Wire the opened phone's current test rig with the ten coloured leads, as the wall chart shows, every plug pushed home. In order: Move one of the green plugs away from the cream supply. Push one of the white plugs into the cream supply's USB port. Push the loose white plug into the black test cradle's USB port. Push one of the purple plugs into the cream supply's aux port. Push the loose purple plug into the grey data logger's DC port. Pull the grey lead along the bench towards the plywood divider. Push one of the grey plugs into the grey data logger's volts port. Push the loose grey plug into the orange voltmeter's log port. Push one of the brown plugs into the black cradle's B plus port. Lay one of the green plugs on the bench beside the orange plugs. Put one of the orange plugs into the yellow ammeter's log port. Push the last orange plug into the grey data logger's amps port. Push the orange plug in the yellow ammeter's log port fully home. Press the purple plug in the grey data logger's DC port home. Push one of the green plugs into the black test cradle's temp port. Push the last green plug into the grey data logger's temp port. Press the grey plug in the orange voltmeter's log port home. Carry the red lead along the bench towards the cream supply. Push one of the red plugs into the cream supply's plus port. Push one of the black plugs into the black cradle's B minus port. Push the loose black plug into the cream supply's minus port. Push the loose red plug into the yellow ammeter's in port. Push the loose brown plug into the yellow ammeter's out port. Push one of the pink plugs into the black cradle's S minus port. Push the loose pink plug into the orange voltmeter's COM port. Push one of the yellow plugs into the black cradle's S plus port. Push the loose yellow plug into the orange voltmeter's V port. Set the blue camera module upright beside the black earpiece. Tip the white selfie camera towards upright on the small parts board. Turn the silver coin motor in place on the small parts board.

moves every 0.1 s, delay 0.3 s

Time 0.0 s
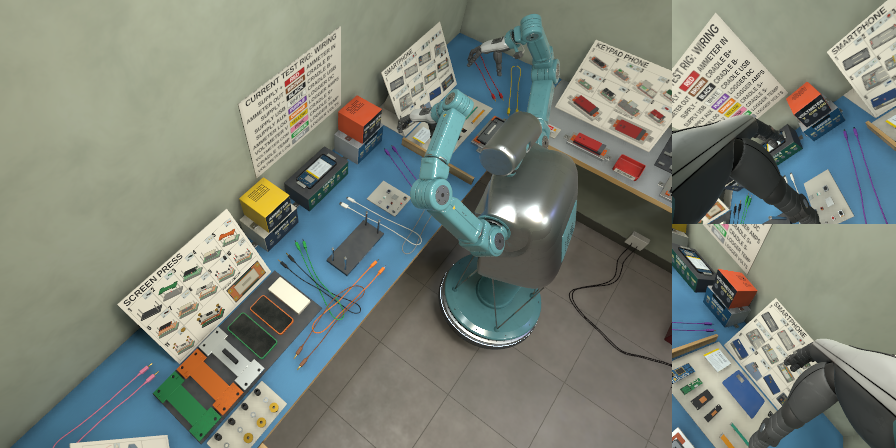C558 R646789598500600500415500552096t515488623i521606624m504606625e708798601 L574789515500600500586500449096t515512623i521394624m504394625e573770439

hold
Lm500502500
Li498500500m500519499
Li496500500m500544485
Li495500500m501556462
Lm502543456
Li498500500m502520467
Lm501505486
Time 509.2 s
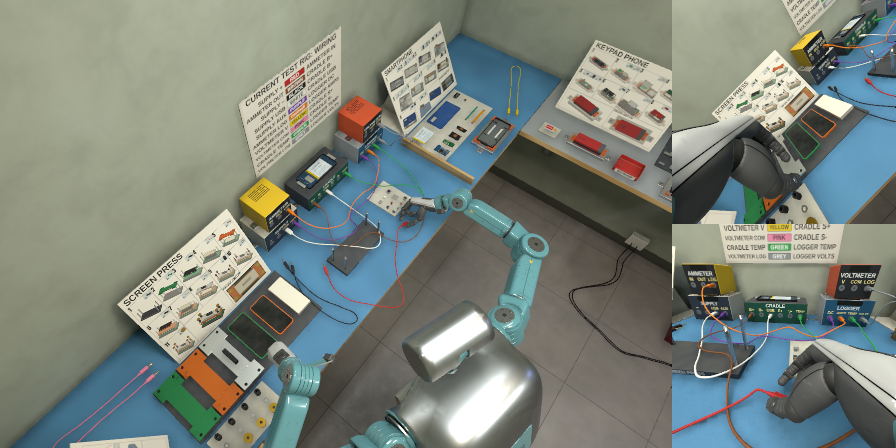C558 R569858473448578465445501583011t515528624i515566626m506543574e664830423 L468814332502600502569500428011t515472624i515435626m506457574e466803254

R494485466501531498500
R493488465501533500500
R492492465501533501500e472500517
R492495465501533501500
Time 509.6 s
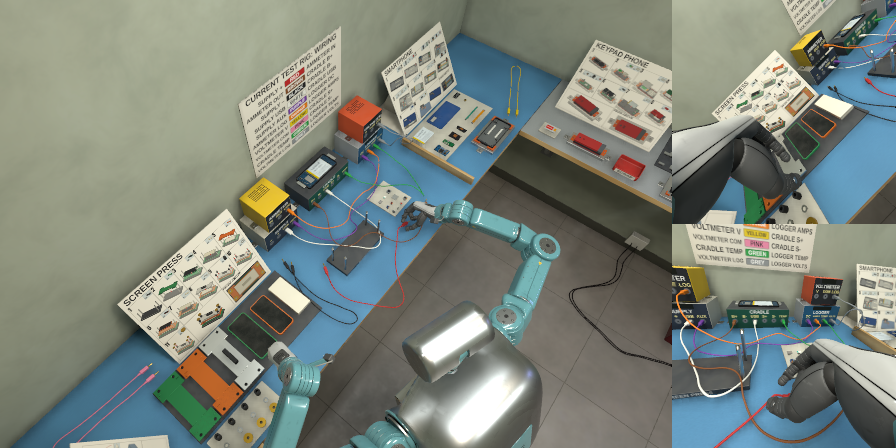C558 R566849460443582490483500599011t515528624i515566626m506543574e667826422 L468814332502600502569500428011t515472624i515435626m506457574e466803254

R492496467501532501500
R494497473501525501500e446499518
R495498480500518500500e456492511
R495499483499514500500e466473506
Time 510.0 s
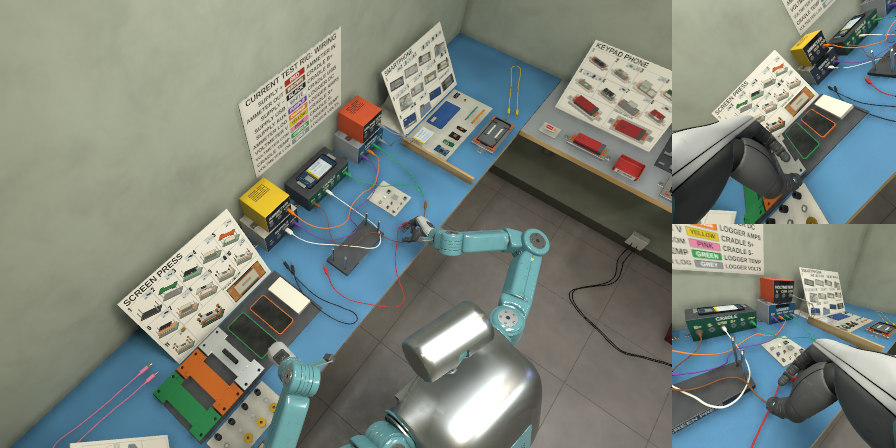C558 R564846448443580516525498597011t515528624i515566626m506543574e651827430 L468814332502600502569500428011t515472624i515435626m506457574e466804254

R494499483499514500500e471454503
R495498481500517500500e465437496
R495497477500522500500e453429488
R494496474500526500500e444433478
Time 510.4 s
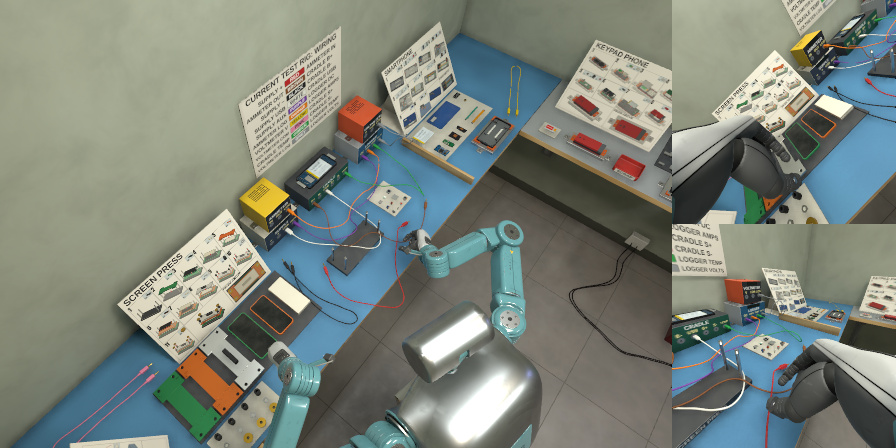C558 R561845440447579531549498587011t515528624i515566626m506543574e636817433 L468814332502600502569500428011t515472624i515435626m506457574e466803254

R493495470500530500500e439442470
R492495467501532501500e437456464
R491495465501532501500e443464460
R490496467500530501500e452472459
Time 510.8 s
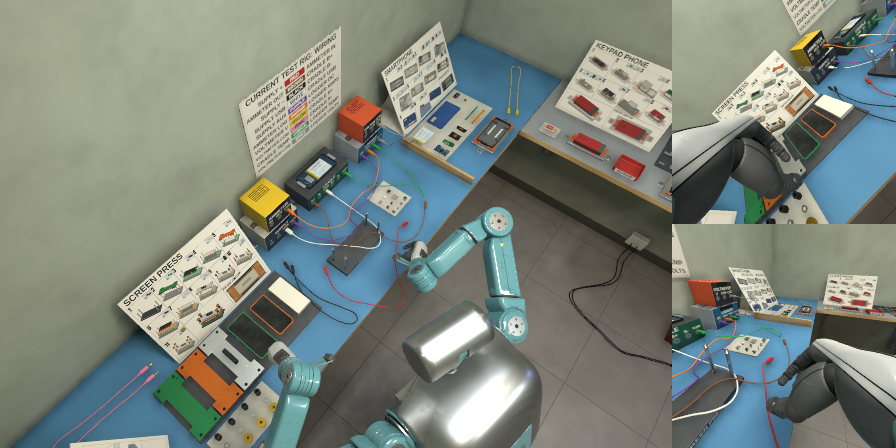C558 R559843430460578548575498566011t515528624i515566626m506543574e614790425 L468814332502600502569500428011t515472624i515435626m506457574e466804254

R492497474500524501500e466481466
R494499482499517501500e479491479
R497500491499509501500
hold
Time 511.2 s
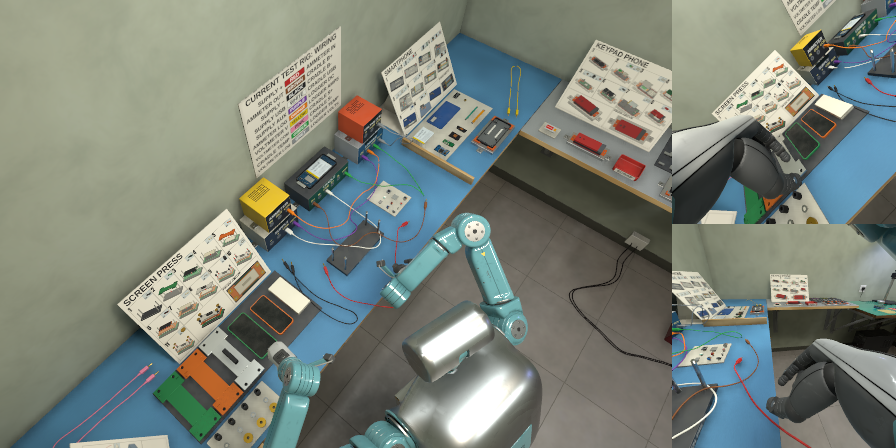C558 R557841417483576562596499527011t515528624i515566626m506543574e593777409 L468814332502600502569500428011t515472624i515435626m506457574e466803254

R500500500
hold
B501500501
B508504506
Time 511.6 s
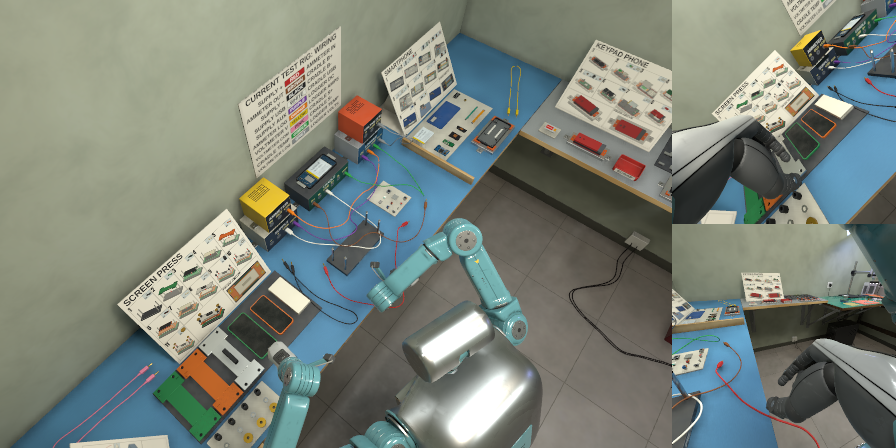C558 R556841414490576564599500516011t515528624i515566626m506543574e591776407 L468814332502600502569500428011t515472624i515435626m506457574e466803254

B520511515
B533518525
B543524533
B548526536
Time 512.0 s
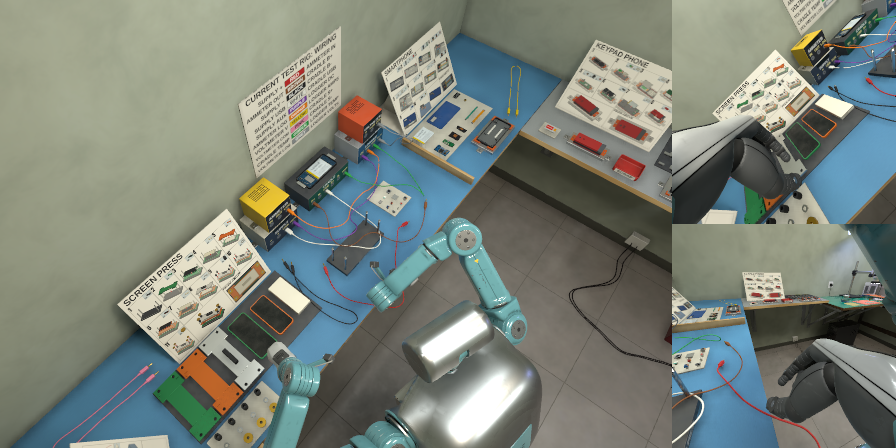C558 R553841414488576563598500518011t515528624i515566626m506543574e585776408 L466813332502600502570500429011t515472624i515435626m506457574e463803252

B547526535
B541523531
B531517524
B518509514
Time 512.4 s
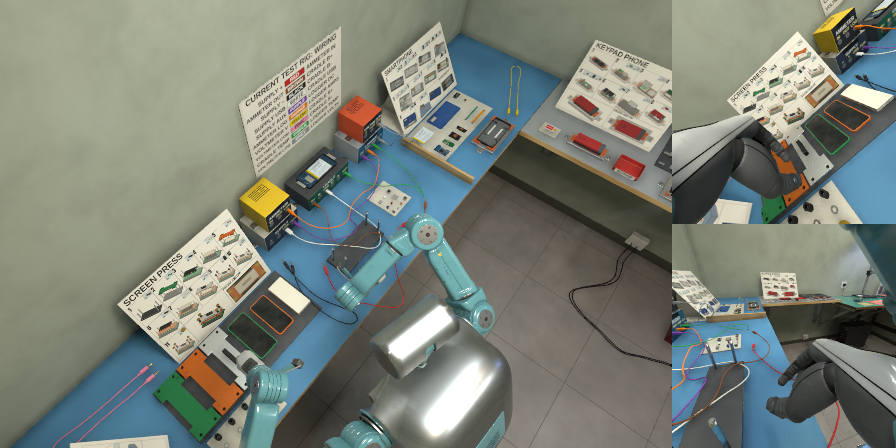C558 R520841416483577562596500527011t515528624i515566626m506543574e552777414 L442814325502600503577500436011t515472624i515435626m506457574e446803246

hold
hold
hold
hold
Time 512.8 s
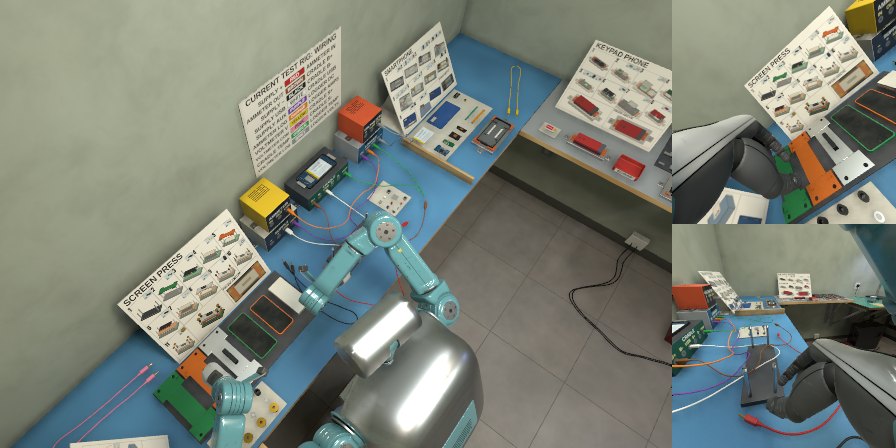C558 R499841416479577561594500533011t515528624i515566626m506543574e536777415 L427814320502600503581500441011t515472624i515435626m506457574e439803242

hold
hold
R498507504
R495516508
